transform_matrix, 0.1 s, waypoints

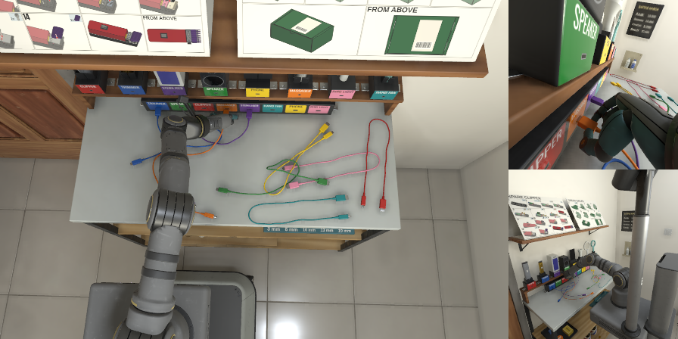R 676 -113 25, 53 -11 -84, -4 -99 11, 6, tips 15 26 91, 15 50 92, 5 38 53. Base. Camera 166 -216 1145, 29 1 -96, 3 -100 0
matrix: 0.846 -0.037 0.533 0.676 0.025 -0.994 -0.109 -0.113 0.533 0.106 -0.839 0.025; gripper: 0.006; thumb: 0.015 0.026 0.091; index: 0.015 0.050 0.092; middle: 0.005 0.038 0.053
base: 0.000 0.000 0.000

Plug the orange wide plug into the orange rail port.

matrix: 0.830 0.145 0.539 0.678 0.152 -0.988 0.033 -0.118 0.537 0.055 -0.842 0.025; gripper: 0.000; thumb: 0.018 0.049 0.075; index: 0.020 0.028 0.075
